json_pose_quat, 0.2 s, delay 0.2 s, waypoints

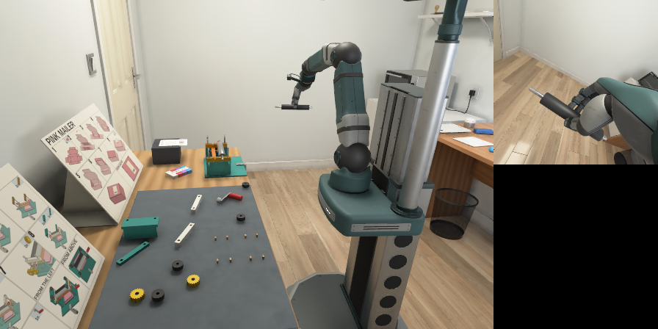R 144 -615 167, 17 -2 -99, -12 -99 0, 19, tips 14 30 124, 23 63 125, 5 64 125. Base. Camera 465 982 527, -5 -92 -39, -100 5 1
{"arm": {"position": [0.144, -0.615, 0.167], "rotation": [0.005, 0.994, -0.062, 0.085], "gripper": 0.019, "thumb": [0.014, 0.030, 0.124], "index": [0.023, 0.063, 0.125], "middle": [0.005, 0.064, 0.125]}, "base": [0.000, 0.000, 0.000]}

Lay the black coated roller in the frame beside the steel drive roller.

{"arm": {"position": [0.175, -0.604, 0.168], "rotation": [-0.020, 0.997, -0.022, 0.070], "gripper": 0.004, "thumb": [0.019, 0.065, 0.107], "index": [0.021, 0.044, 0.118], "middle": [0.006, 0.048, 0.117]}}
